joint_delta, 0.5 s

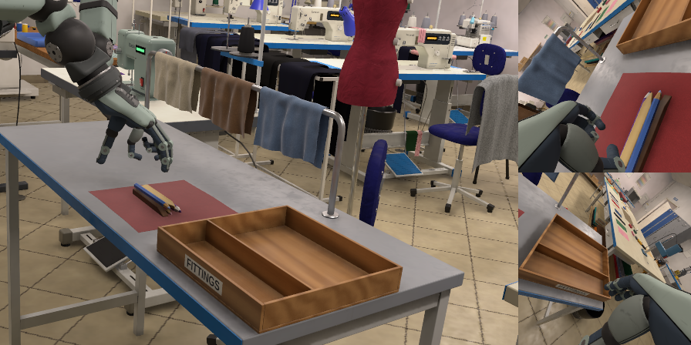R joints 150 67 40 122 61 7 -41, 470 -324 1043, 0 0 -100, 100 0 0, 81, tips 13 -10 103, 18 89 104, 3 90 105, -11 90 102. L joints 127 1 37 124 50 23 35, 453 108 911, 0 0 -100, -97 -23 0, 15, tips 14 -20 90, 14 -59 91, 6 -36 62, -8 -34 55. Torso joints 750. Base. Camera 583 -1333 1354, 8 95 -30, 99 -5 9

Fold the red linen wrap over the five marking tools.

R500501499498499500497500 L499498501498501498501499t500500500i500500500m500500500r500500500 B498452578
